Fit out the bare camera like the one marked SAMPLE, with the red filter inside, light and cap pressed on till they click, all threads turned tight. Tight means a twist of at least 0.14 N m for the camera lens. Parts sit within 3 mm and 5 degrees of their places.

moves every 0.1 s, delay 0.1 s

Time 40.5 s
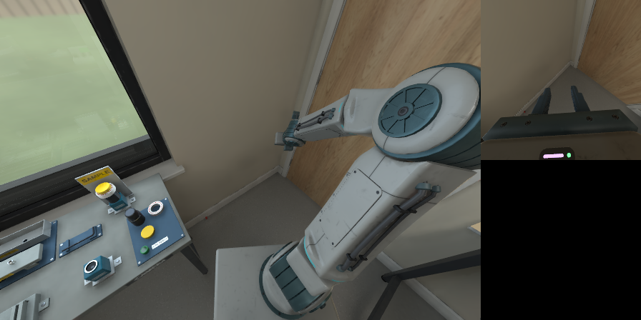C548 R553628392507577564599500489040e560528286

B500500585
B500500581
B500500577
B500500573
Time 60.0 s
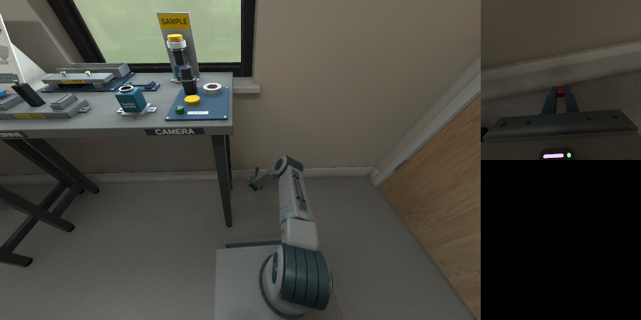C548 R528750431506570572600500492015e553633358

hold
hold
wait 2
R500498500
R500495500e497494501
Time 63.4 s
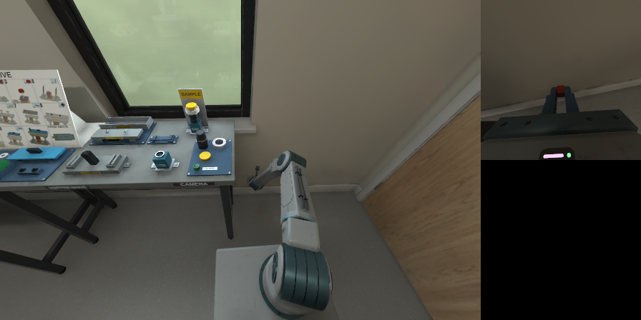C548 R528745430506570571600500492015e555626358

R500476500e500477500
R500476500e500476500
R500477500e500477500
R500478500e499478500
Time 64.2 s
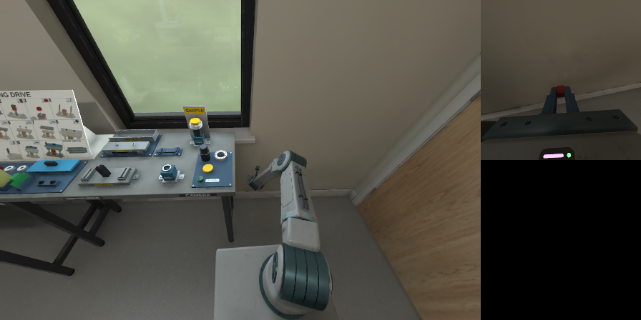C548 R528745430506570572600499492015e555626358

R500477500e500477500
R500479500e500479500
R500480500e499481500
R500483500e499483500
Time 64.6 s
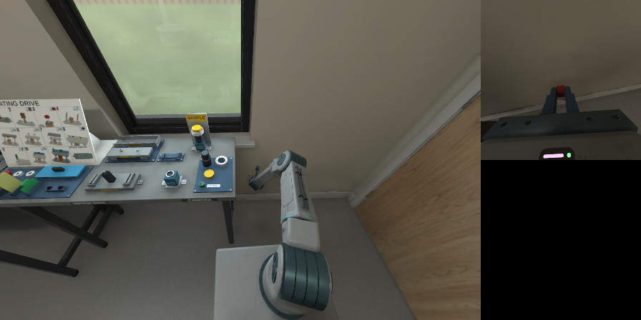C548 R528745430506570571600500492015e555626358

R500487500e498487500
R500491500
R500493500e500494500
R500497500
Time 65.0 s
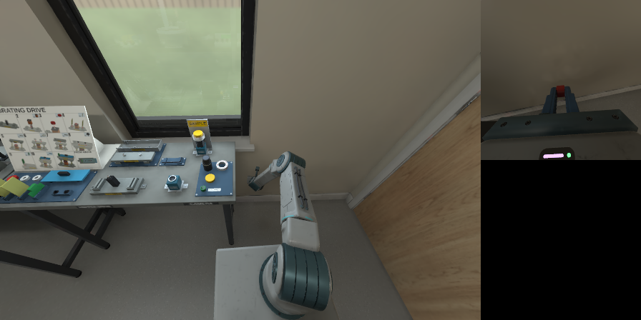C548 R528746430506570571600500492015e554627358

hold
hold
hold
R499486493500497500500
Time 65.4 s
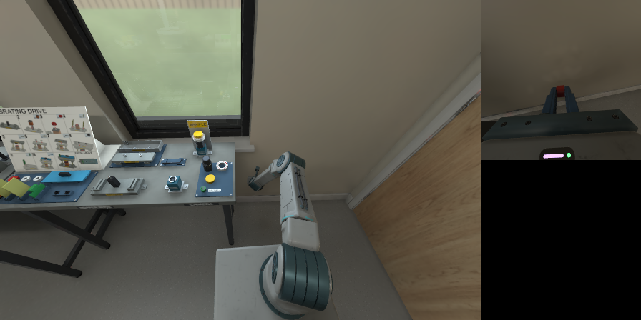C548 R528747430506570571600499492015e554628358

R498472486499494500500
R498458481499492500500
R498454478498490500500
R498450475498490500500e517446491
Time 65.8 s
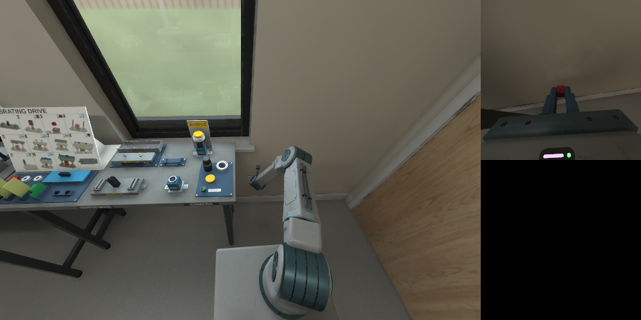C548 R527737425501570571600499499015e559617358

R497449475498489500500e516443487
R497449475498489500500e513445484
R497449475497489500500
R497449474497489500500
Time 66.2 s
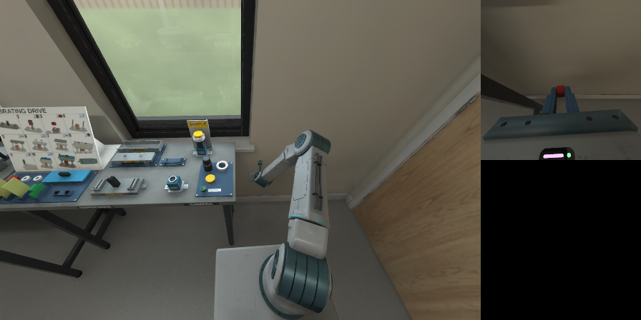C548 R526716415491572569599500514015e566595353

R497449474498489500500
R497449474498489499500
R497449475498489499500
R496449475498489499500
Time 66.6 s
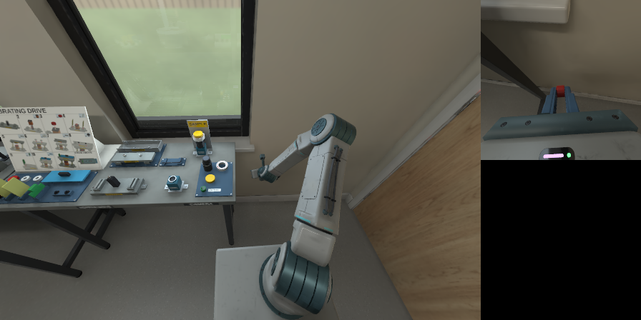C548 R525695404481574565596500529015e570573342

R496450474498489500500
R495450473497488500500
R494450472497488499500
R492451472498488499500
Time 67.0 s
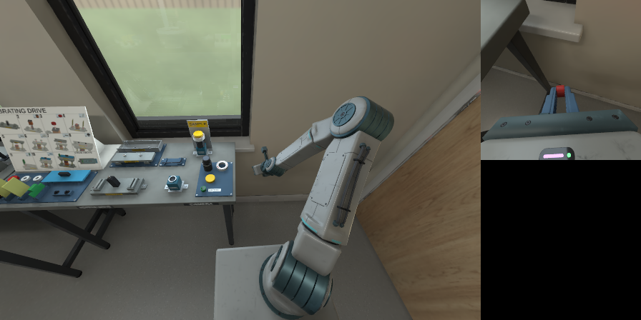C548 R524674394472576559590500544015e573554326

R488452471498487499500
R485454470498486499500
R481456468498486499500
R473463467498486499500
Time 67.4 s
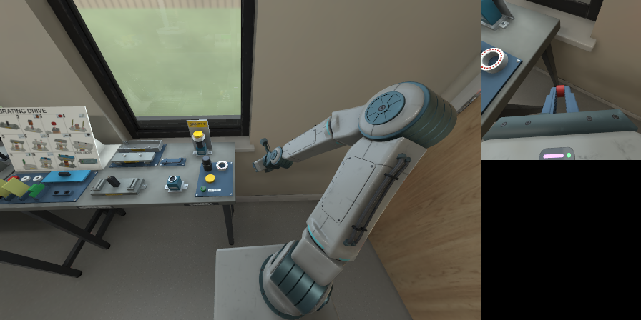C548 R519655382463578551581499559015e573540307

R465471467498485499500
R456482469498485499500
R451492470498486499500
R448498471498486499500
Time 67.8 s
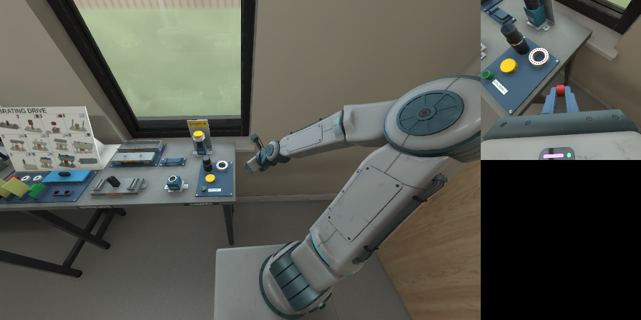C548 R507642368456580541567499574015e570533294

R450502472499487499500
R457508476499489499500
R466515481499491499500
R481521490
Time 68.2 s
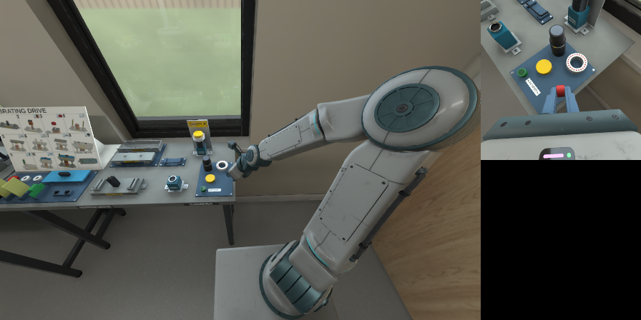C548 R487643357451581531553499585015e561531297

R493524496
R500520499
R501514500
hold
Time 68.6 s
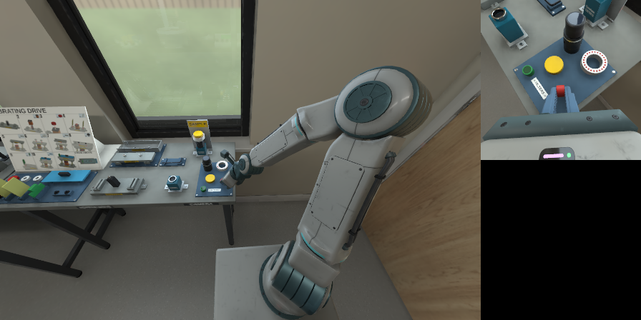C548 R482652353450582528549500587015e556534306

R500502500
R500500500
hold
R500500500500499500515
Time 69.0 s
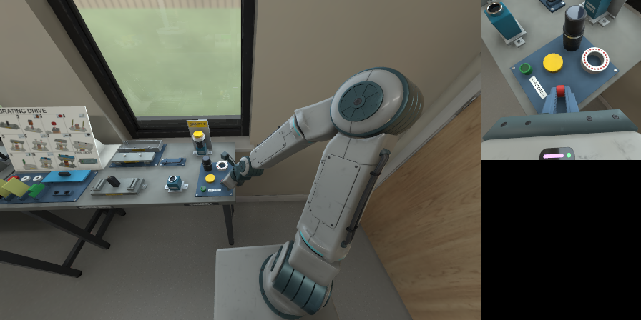C548 R482654354450582529549500587015e556535308

hold
hold
hold
hold
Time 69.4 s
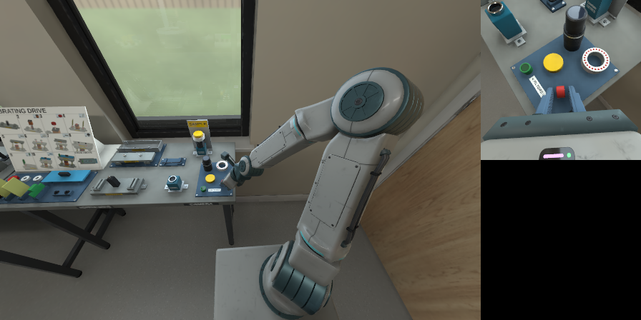C548 R482654354450582528549500587030e556535308

hold
hold
R500488500
R500479499499498498500
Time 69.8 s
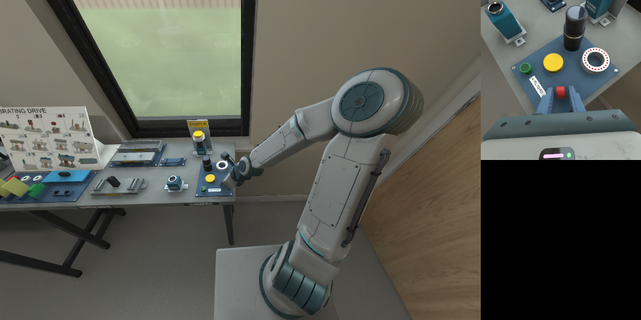C548 R482654353450582528549500587030e556535308

R500482497497493495500
R499493496495487491500
R499498497495485489500
R499499496496484488500
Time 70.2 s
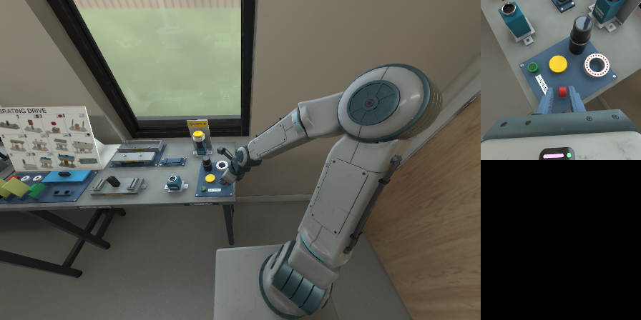C548 R482648352455587519538500593030e555532302

R499499496497485488500
R500500497497485488510
R500500497497485488500
R501500497498484488500e490503509
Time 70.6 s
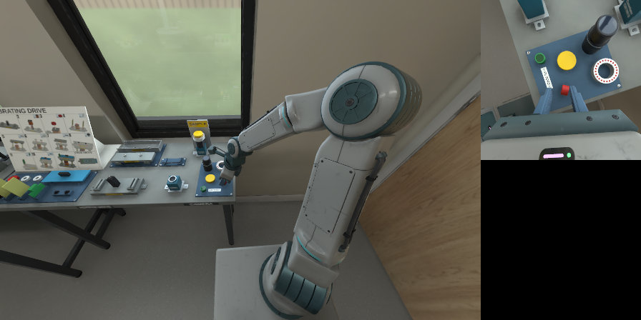C548 R482648351467594506516499599040e549531303

R501500497499484488500
R501500497500485488500
R500500498500485487500
R500499498501485487500
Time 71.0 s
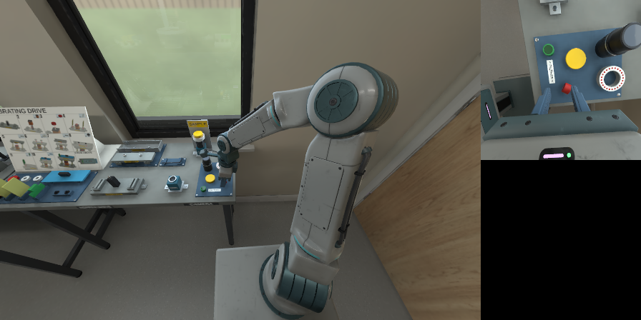C548 R483648350483599500494499600040e544532306

R501499498502485488500
R501499499503485488500
R500499499503484488500
R500500500504484488500
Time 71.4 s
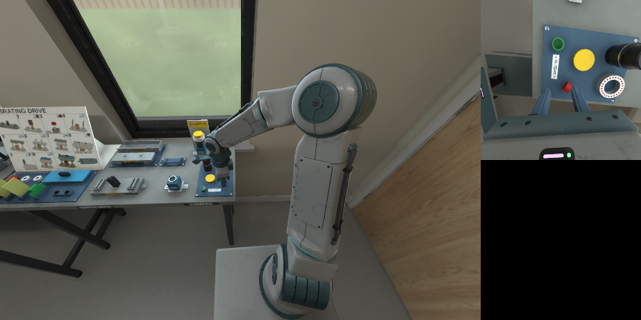C548 R483648349501600501472499596040e538533308

R500499500504485488500e489502503
R501499500505485489500
R500499501506485489500
R500499500507484489500
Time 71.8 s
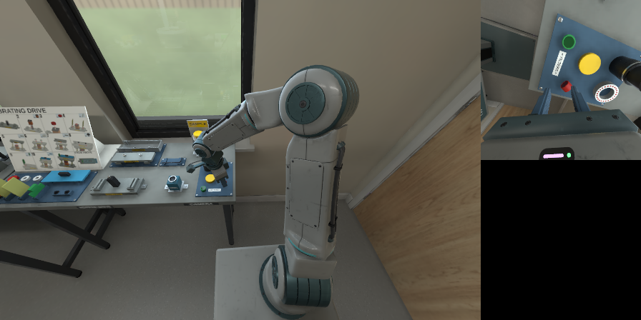C548 R483647349516598509451499587040e533534308

R499499500507485489500
R499498501507485490500
R499498502508485491500
R499498502508484491500
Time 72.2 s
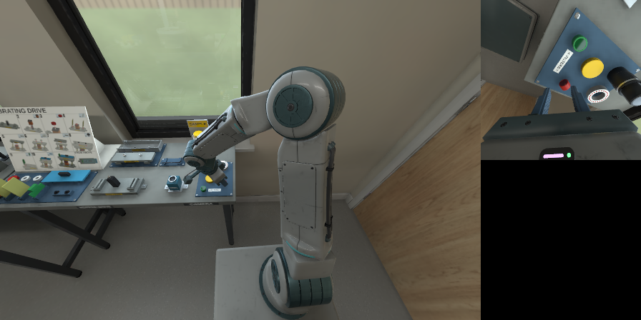C548 R483647350526594524433500574040e528533307

R499498501509484491500
R498498501509485492500
R498498501509486493500
R498498502509487494500
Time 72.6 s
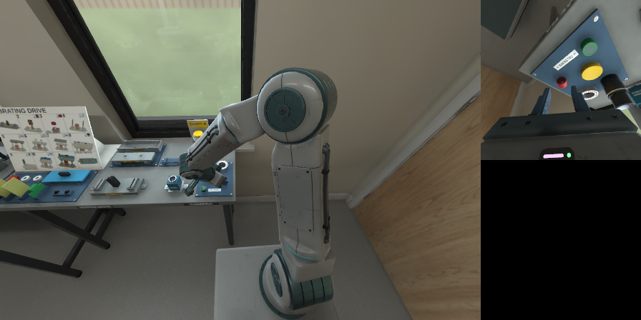C548 R482646351529586542418500558040e524533304

R498499501506492496500
hold
hold
hold
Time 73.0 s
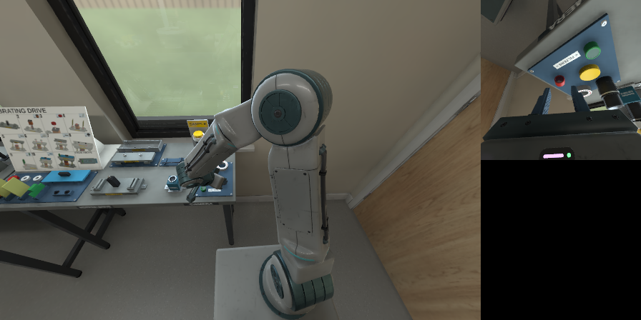C548 R482646351529582550413500549040e522532303

R503512502500499500497e500505511
R505524504500498500497e497510520
R504526503
R501518501
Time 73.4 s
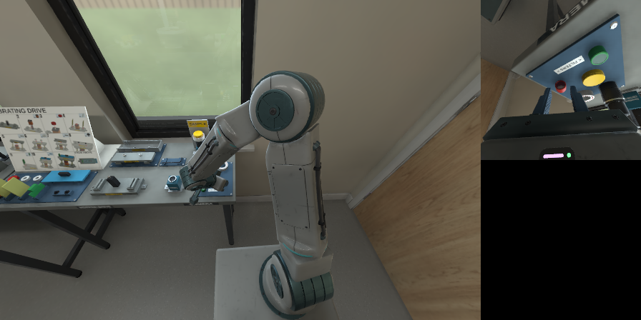C548 R483652352528582551412500548037e521534307

R500509499
hold
hold
R500499500500500500463
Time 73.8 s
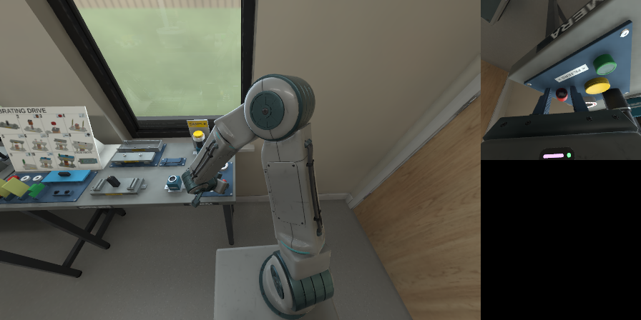C548 R483655352528582551412500548037e519537311

hold
hold
hold
hold
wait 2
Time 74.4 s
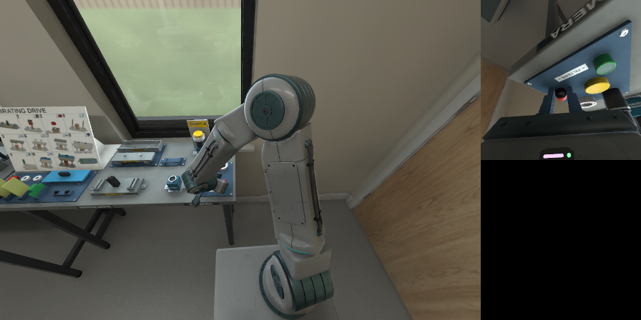C548 R483655352528582551412500548022e519537311

hold
R497490499498502502500
R495481498495505504500
R492480497491508506500
R490487497488511508500
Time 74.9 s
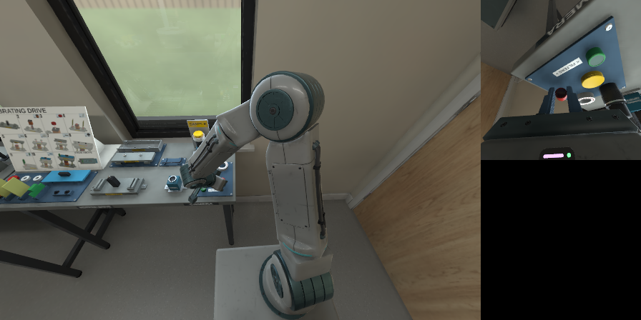C548 R482650351527585546415499552022e521535308

R488493497487512509500
R487494496488513510500
R487495496489513510500
R487496497489512511500
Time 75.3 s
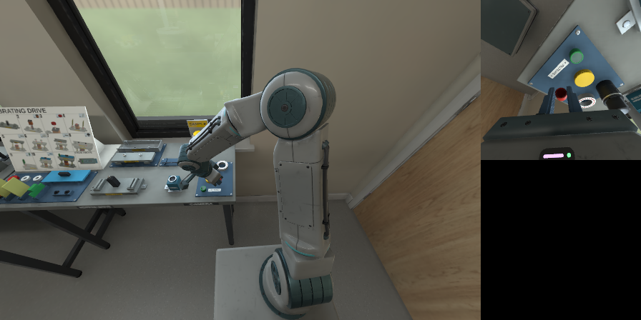C548 R477647350522594526425499566022e526534308

R487496497489512511500e513505512
R486496497490512512500
R485497497490513513500
R485497497491513513500
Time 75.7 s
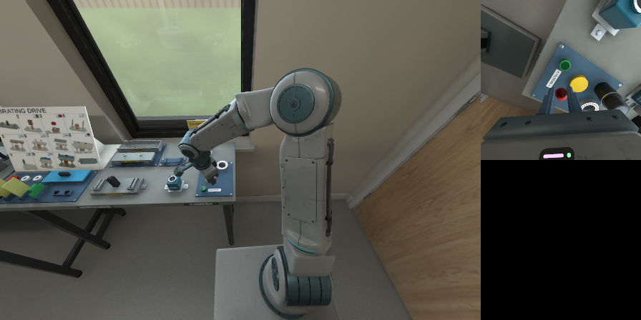C548 R471645348509599508438499578022e530536312

R485496498492513513500
R485496498492512513500
R485496499493512514500
R485496499494512515500
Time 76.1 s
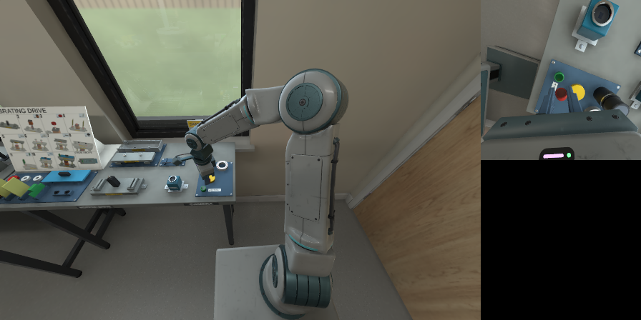C548 R465644347492600496454500589022e535537315

R485495499494513515500
R485495499495513515500e518504506
R485495500495512515500e518504506
R485495500496512515500e517504504
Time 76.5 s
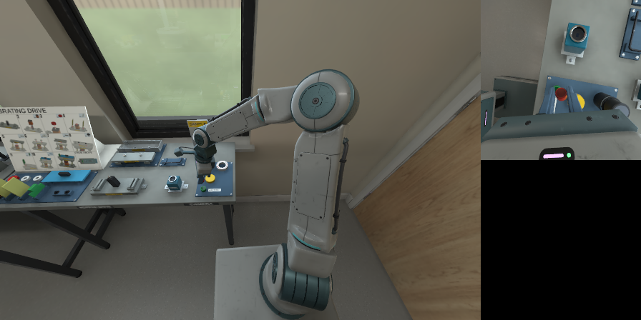C548 R458642347470595492471499596022e541538317

R485494501497512515500e516504503
R485494500498513516500
R485494501498513516500
R485494501499512516500
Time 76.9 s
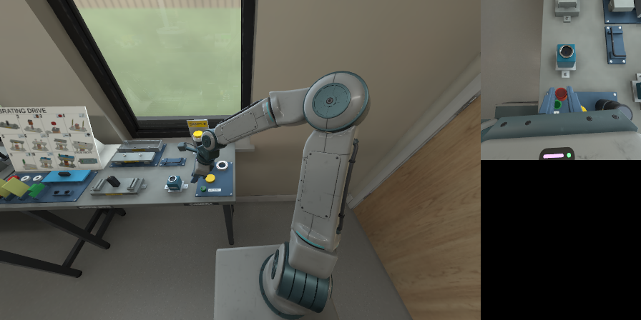C548 R452639347449586495489499599022e547540318

R485494502500512516500
R486493502501512516500
R486493502501513515500
R486494502501512515500
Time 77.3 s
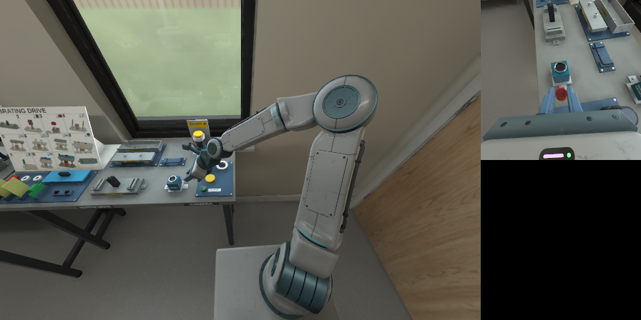C548 R446636348431573505506499600022e553542320

R487494502502511515500
R489494502503510513500
R493496501502507508500
hold
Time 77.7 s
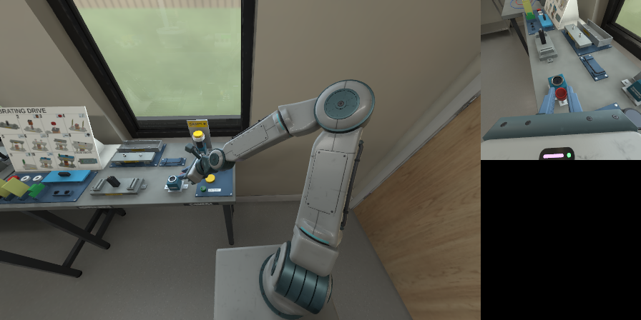C548 R441634348421558518522499598022e556546324

hold
hold
R486501501
R473502502
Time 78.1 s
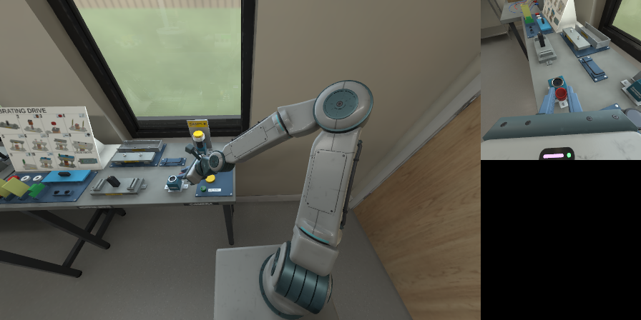C548 R440634348420557519523500597022e556546325

R469503501
R477503501
R487506501
R495509500
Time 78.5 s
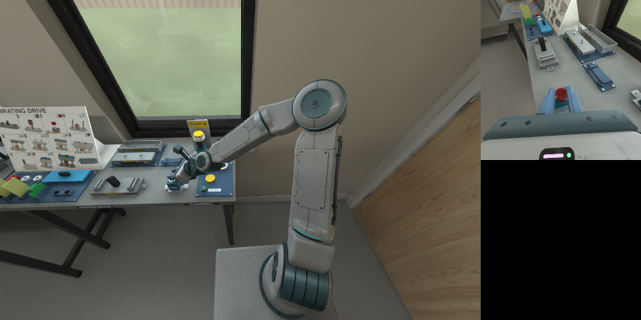C548 R429635349420557519523500597022e545547327

R500510500
R501509500e496504505
R500507500
hold
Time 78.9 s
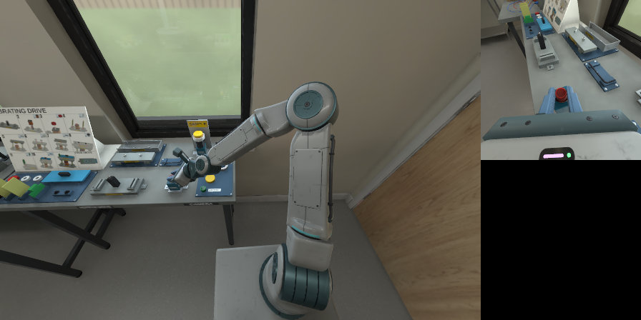C548 R428640349420557519523500597022e543549330

hold
hold
R500499500500500500512
hold
hold
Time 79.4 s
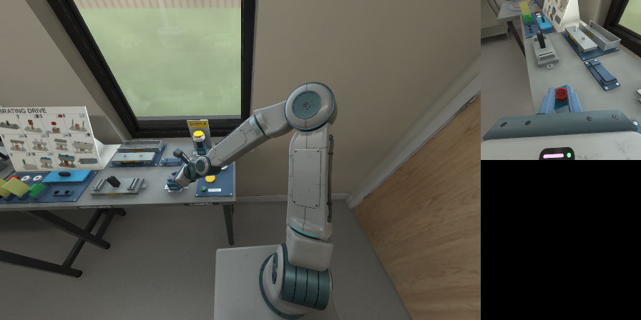C548 R429640349420557519523500597028e542549330

hold
R502494501500500499500
R504482503499500497500
R509477508498500493523
